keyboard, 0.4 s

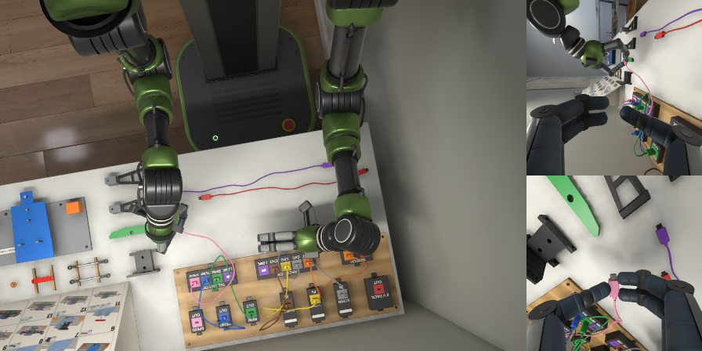R -209 1343 -26, 8 99 -11, 35 7 93, 7, tips 0 -13 127, 12 12 130, -12 11 130. L -4 1247 -58, -96 25 -9, 26 97 -3, 14, tips 0 16 129, 12 -15 130, -12 -15 130. Base. Camera 1401, 0 100 8, 100 0 0

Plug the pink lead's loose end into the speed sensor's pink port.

R> d66 r32 s11 k12 e3 l10 x7
